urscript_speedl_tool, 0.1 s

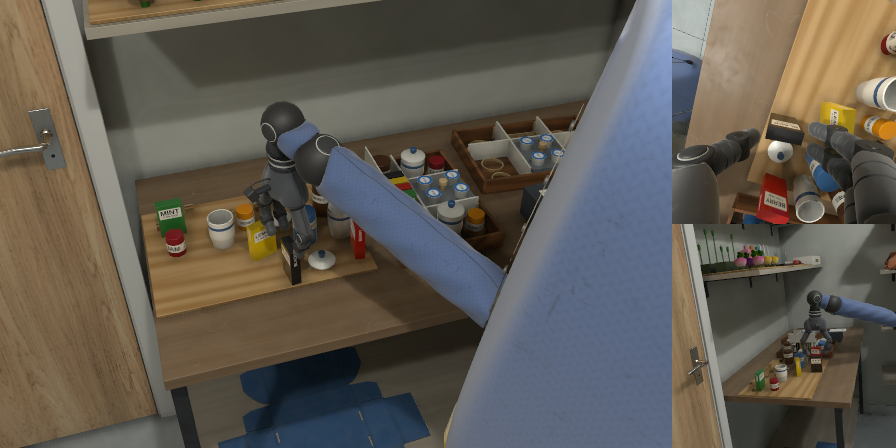R -111 901 1081, -3 100 5, -55 -5 83, 62, tips 0 -43 177, 15 41 179, -15 42 178. Base. Camera 1021, -1 63 78, 100 2 0

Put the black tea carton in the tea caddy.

speedl(in_tool([-0.001, -0.002, 0.055, 0.00, 0.00, 0.00]), a=5)
rq_move(151)
set_thumb([0.000, 0.000, 0.000])
set_index([0.000, 0.000, 0.000])
set_middle([0.000, 0.000, 0.000])
set_base([0.000, 0.000, 0.00])
